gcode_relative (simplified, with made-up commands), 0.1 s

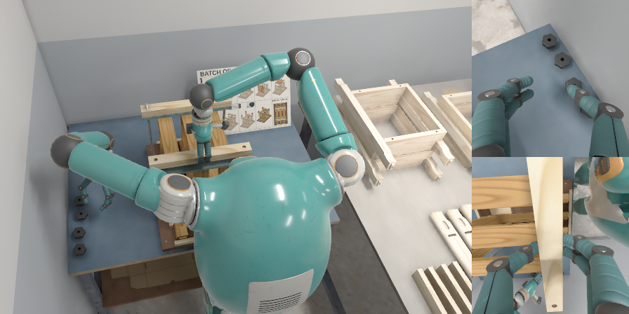R 253 123 369, -2 1 -100, -100 0 2, 30, tips 0 -24 145, 12 23 146, -12 24 147. L 320 499 101, -48 29 -83, 51 86 0, 53, tips 0 36 145, 12 -35 146, -12 -34 147. Base. Camera -586 288 1360, 62 -21 -76, -24 -97 7

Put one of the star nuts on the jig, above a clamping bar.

T1 G91 G1 X-0.5 Y0.5 Z-0.9 A0.0 B0.0 C0.0 S15.3
T2 G91 G1 X2.1 Y7.7 Z-2.5 A0.0 B0.0 C0.0 S53.6
